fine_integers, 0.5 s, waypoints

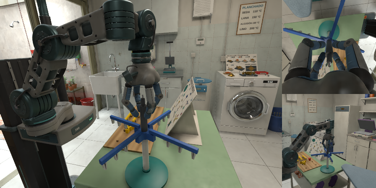R 555 -105 274, 0 0 -100, -63 78 0, 36, tips 0 -28 157, 27 0 158, 0 27 158, -27 0 158. Base. Camera 676 -520 471, -28 91 -30, 96 28 -5
55537,-10465,27412,10424,-29586,-1,3603,0,-2765,15738,2705,0,15776,0,2738,15785,-2705,0,15764,0,0,0

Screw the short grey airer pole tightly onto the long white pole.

55485,-10530,27488,17576,-25991,0,442,0,-1245,15284,619,0,14983,0,578,15000,-628,0,14974,1,-1,-3
